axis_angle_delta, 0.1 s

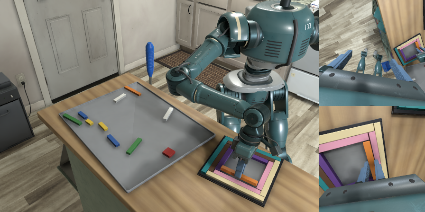R 513 -310 899, 16 -14 -98, 72 -66 21, 16. L 497 79 1182, 0 0 -100, 0 -100 0, 110. Base. Camera 1068 -653 1602, -80 12 -59, 14 99 0

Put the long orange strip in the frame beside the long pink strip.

right position: 0.1 -0.1 -0.9; gripper: 1.0
left position: 0.0 0.0 0.0
base: 0.0 0.0 0.0
